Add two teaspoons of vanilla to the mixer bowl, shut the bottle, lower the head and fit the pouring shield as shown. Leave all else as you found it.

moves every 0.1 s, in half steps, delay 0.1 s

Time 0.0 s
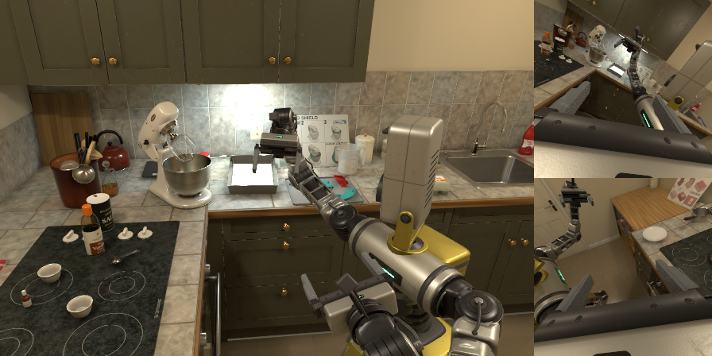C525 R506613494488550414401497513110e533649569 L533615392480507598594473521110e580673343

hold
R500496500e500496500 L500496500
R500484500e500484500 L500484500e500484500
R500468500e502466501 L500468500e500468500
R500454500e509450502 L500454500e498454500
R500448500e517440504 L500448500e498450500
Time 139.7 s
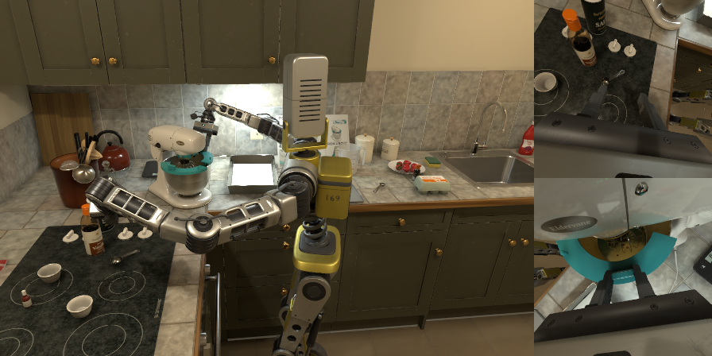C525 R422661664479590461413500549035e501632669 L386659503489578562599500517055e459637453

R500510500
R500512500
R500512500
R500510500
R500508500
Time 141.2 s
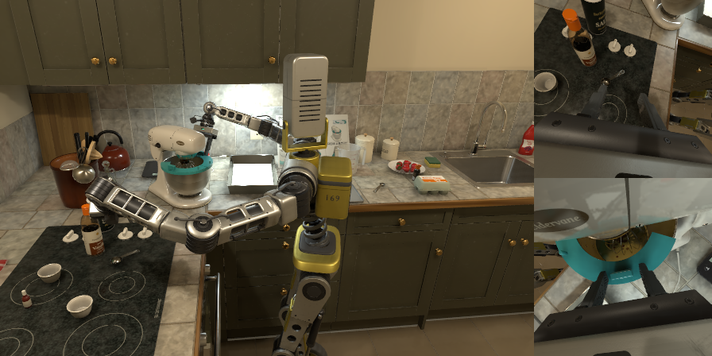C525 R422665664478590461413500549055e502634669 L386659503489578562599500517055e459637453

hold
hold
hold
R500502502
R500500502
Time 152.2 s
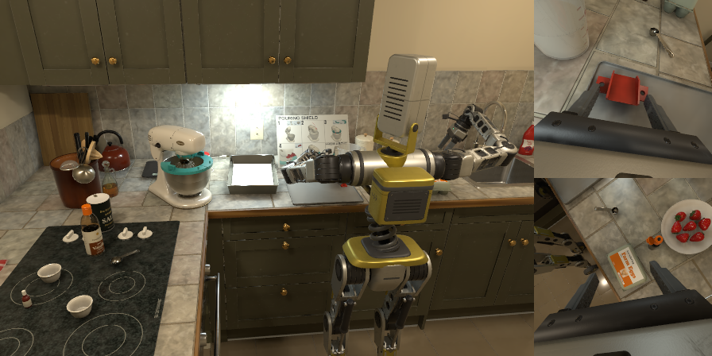C525 R708660670457590511524500597090e732634596 L594709690576564513517500401078e528666615

hold
L500500500500500500460
L500500500500500500490
L500500500500500500490
L500500500500500500490
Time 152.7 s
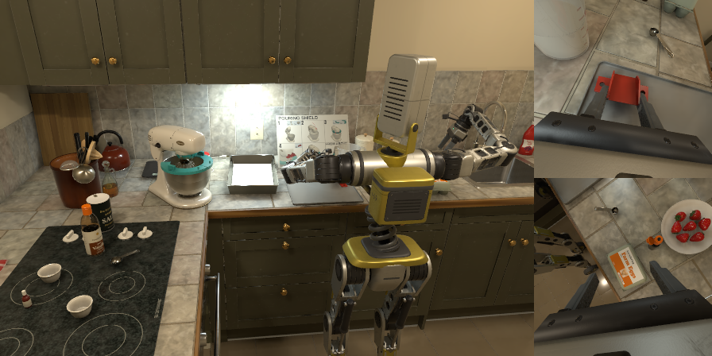C525 R708660670457590511524500597090e732634596 L594709690576564513517500401049e528666615

hold
hold
hold
hold
L500492500
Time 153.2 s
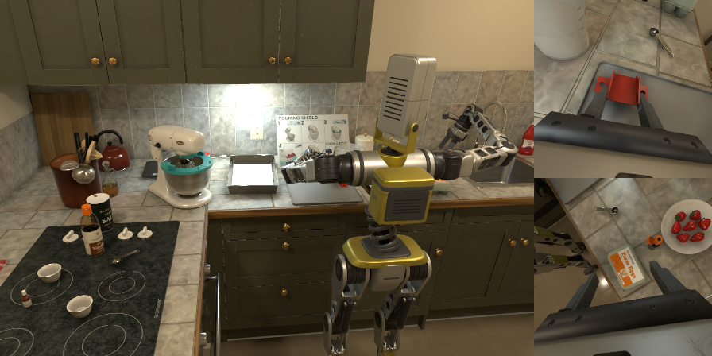C525 R708660670457590511524500597090e732634596 L594709690576564513517500401049e528666615

L500480500
L500454500
L498434500
L491424498500496500500
L482426494500490500500
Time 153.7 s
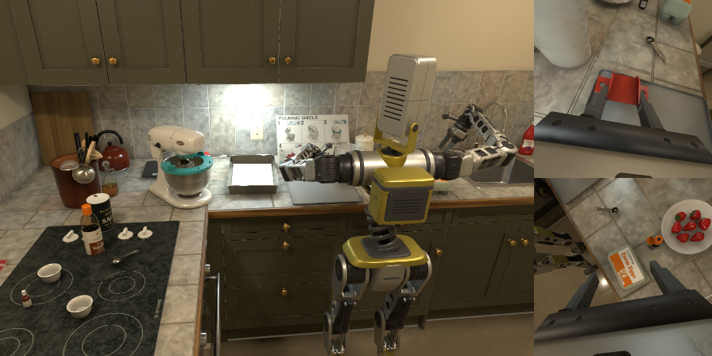C525 R708660670457590510524500597090e732634596 L593700690575564513517500401049e526662616

L463444491500478500500
L445464487500468500500
L438474483500464498500
L435476481500464498500
L433478480498462500500
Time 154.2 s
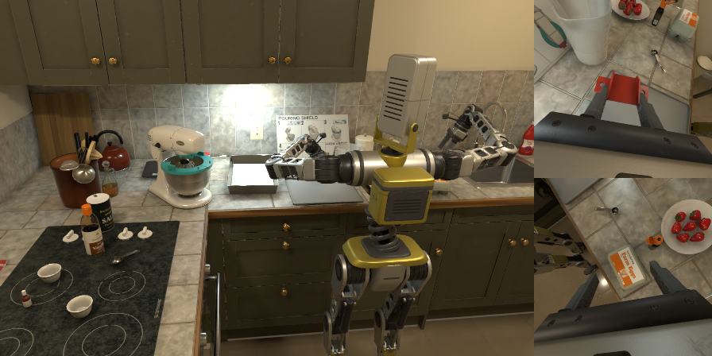C525 R708660670457590510524500597090e732634596 L582686687570564530539500408049e509657608

L432478478498462500500
L432476478500462500500
L430478477500462500500
L430478475500462498500
L430478475500462498500
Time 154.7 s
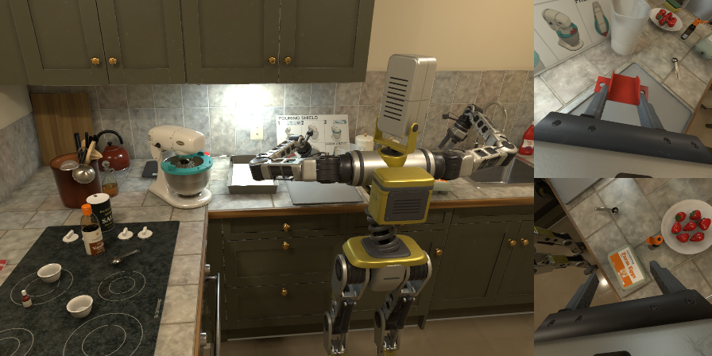C525 R708660670457590510524500597090e732634596 L564680682555565553569500428049e494652593

L429478473500462500500
L429478471500462500500
L428480469500462500500
L426480469500462500500
L426480467498462500500
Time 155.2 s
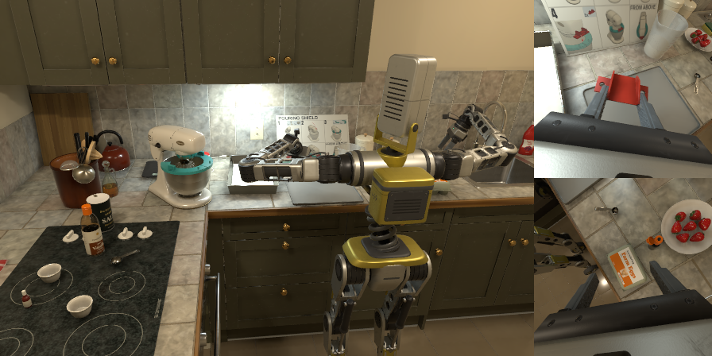C525 R708660670457590510524500597090e732634596 L544674674533564569590500457049e485646577

L425480466498462500500
L425482464500462500500
L424480462500462500500
L426480459500462500500
L424482460500462500500
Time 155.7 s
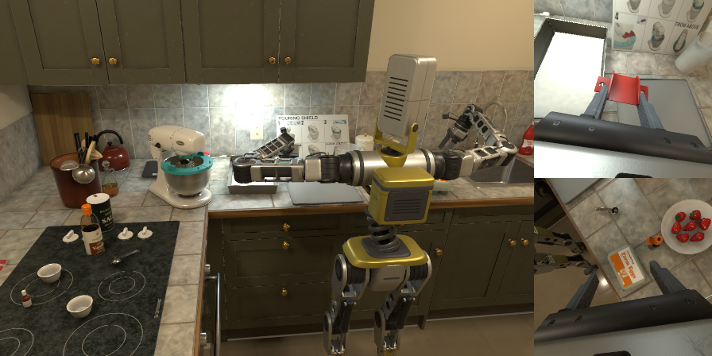C525 R708660670457590510524500597090e732634596 L521668663504564576600500495049e480639560

L423482458500462500500
L422482454500462500500
L422482452500460500500
L424482451498460500500
L423482450498462500500
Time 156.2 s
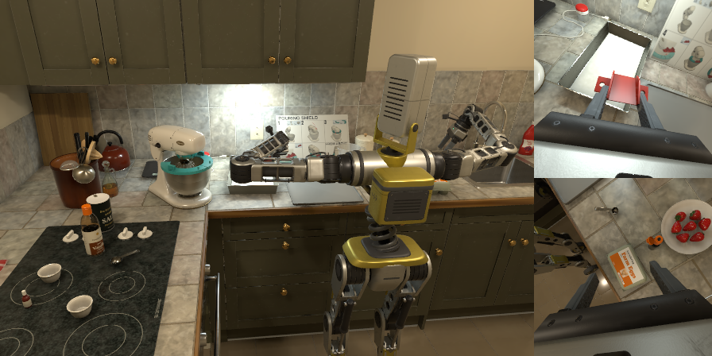C525 R708660670457590511524500597090e732634596 L502663653479564574596500528049e480633549

L421482448500462500500e505484455
L420482444500462500500e507488457
L421484442500462502500
L421486442500462500500
L421484440498462500500
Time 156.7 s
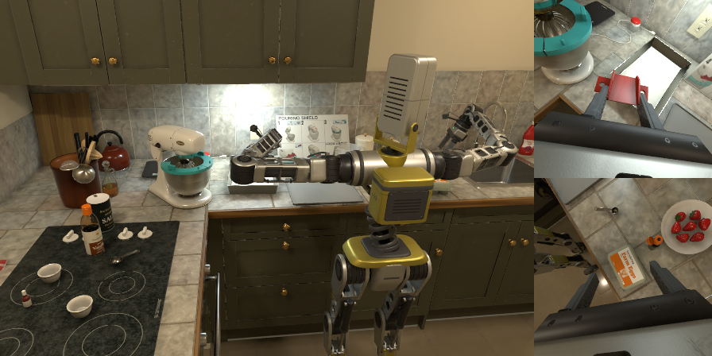C525 R708660670457590511524500597090e732634596 L481659638454564562580500560049e481629536

L420484438498462500500
L422486437500462500500
L424488447500466500500
L427492463500474502500
L434500492500484502500
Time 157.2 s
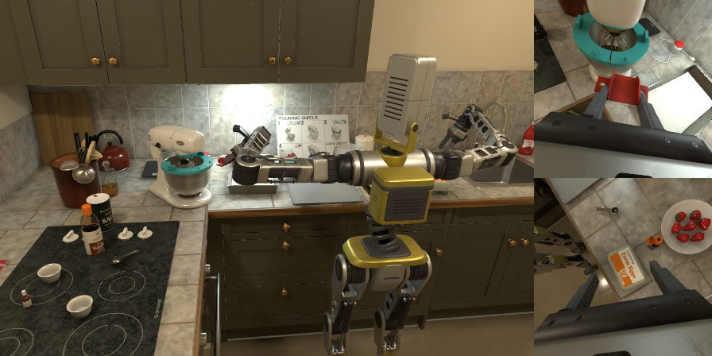C525 R708660670457590511524500597090e732634596 L459655622436565542555500584049e484625528

L444508514
L457508519
L472504513500500500500
L487502507
hold
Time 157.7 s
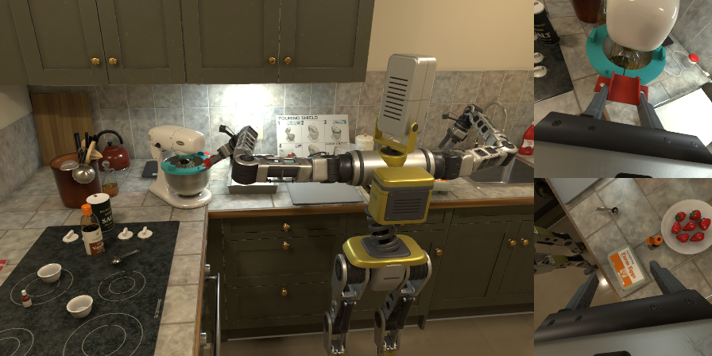C525 R708660670457590510524500597090e732634596 L445656624433564537549500587049e483626531

hold
hold
L493500504
L484502508
L476504512500502500500
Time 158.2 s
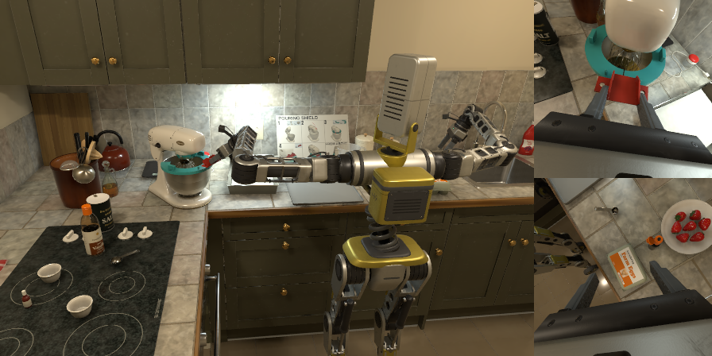C525 R708660670457590511524500597090e732634596 L444656624433564537549500587049e483626532

L472506513
L470506514500502500500
L472506513500502502500
L480506511
L491508504
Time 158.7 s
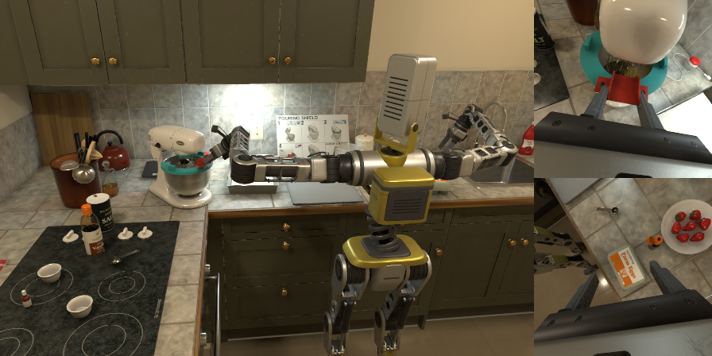C525 R708660670457590511524500597090e732634596 L437657628434564538550500586049e482627535

L496508501
L500510500
L500510500
L500512500
L500510500
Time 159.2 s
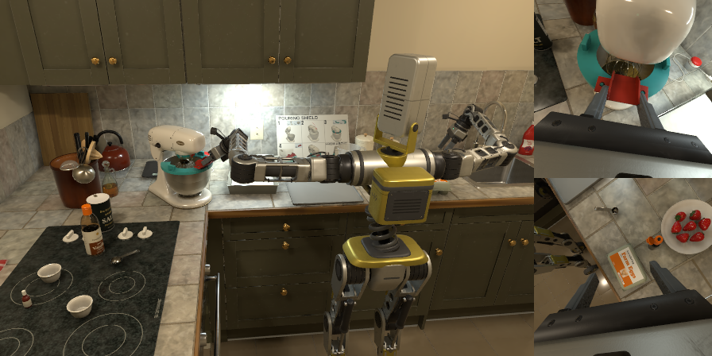C525 R708660670457590510524500597090e732634596 L436660629433564539550500586049e482628536

L500508500
hold
hold
hold
L500500500500500500515
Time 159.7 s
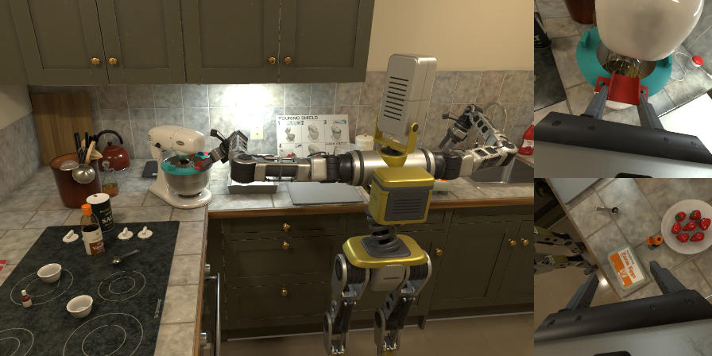C525 R708660670457590511524500597090e732634596 L436662629433564539550500586049e482628536

hold
hold
hold
hold
hold
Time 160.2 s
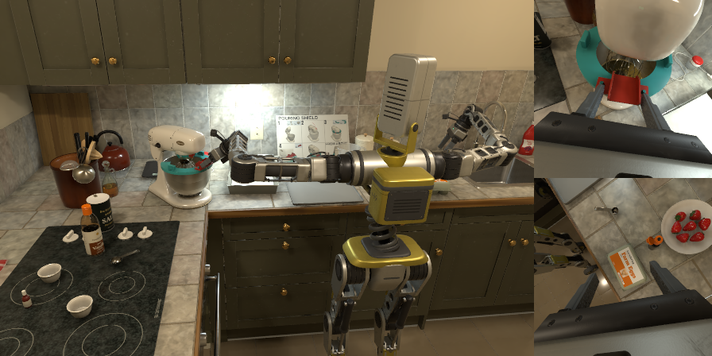C525 R708660670457590511524500597090e732634596 L436662629433564539550500586064e482628536

hold
hold
L505496497
L511490493
L518480489
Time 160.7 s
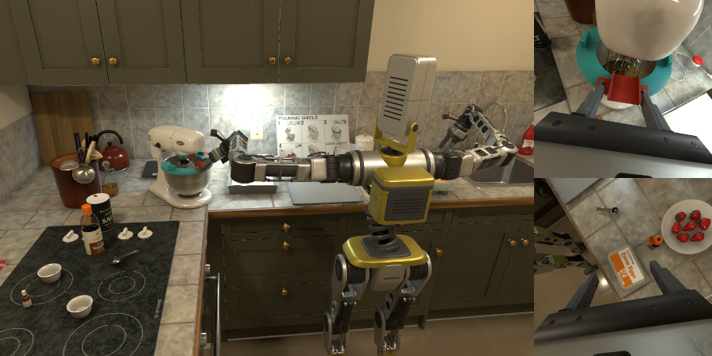C525 R708660670457590510524500597090e732634596 L436662629433564539550500586064e482627536

L527472485
L542464477500500498526
L554456470e510494473
L565454465e510500468
L573458461
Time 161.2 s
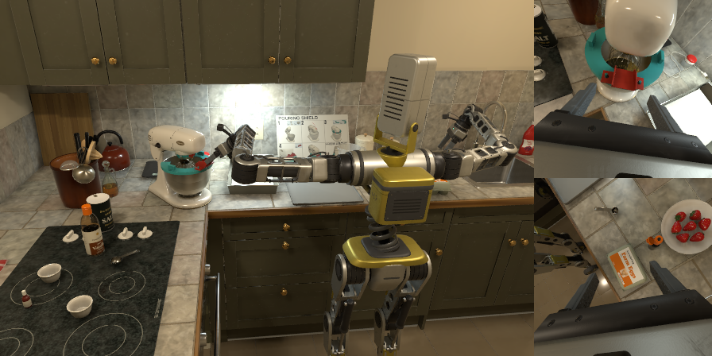C525 R708660670457590510524500597090e732634596 L447652622434564539550500586090e484626528

L567468462
L548480471
L529490484
hold
L502500500
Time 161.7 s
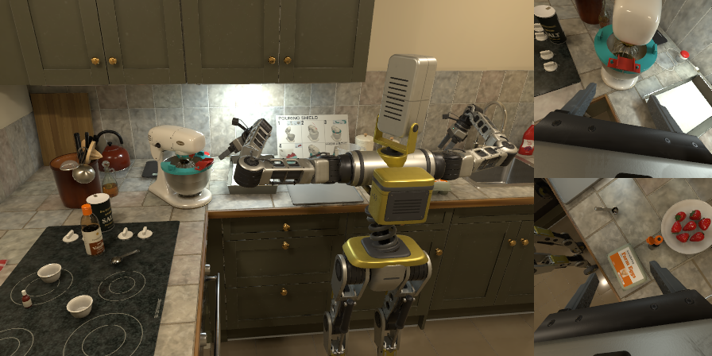C525 R708660670457590511524500597090e732634596 L460645615434564539550500586090e486624523

hold
hold
hold
hold
hold
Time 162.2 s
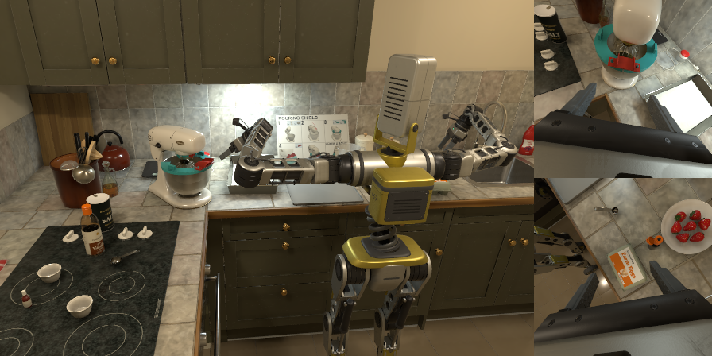C525 R708660670457590511524500597090e732634596 L460645615434564538550500586090e486624523

hold
hold
hold
hold
hold
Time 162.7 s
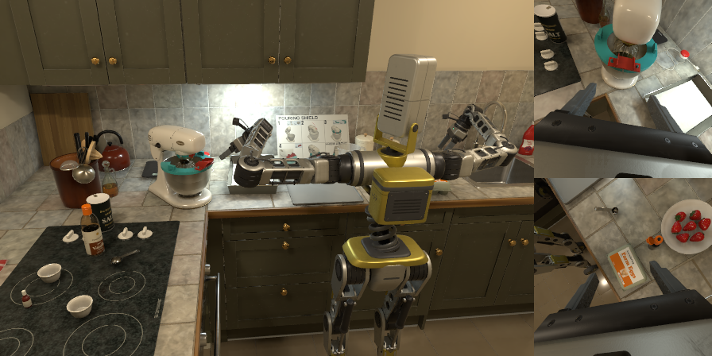C525 R708660670457590510524500597090e732634596 L460645615434564539550500586090e486624524

hold
hold
hold
hold
hold
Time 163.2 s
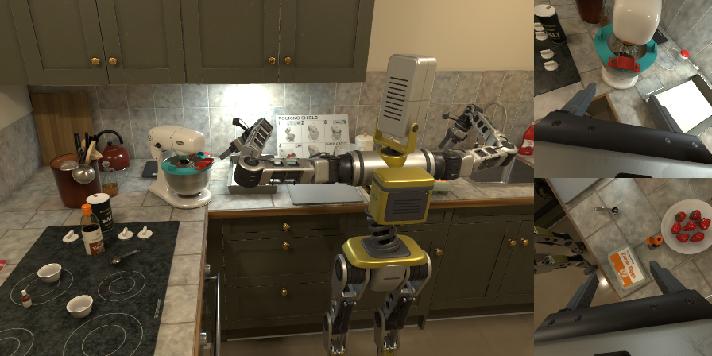C525 R708660670457590510524500597090e732634596 L460645615434564539550500586090e486624524

done
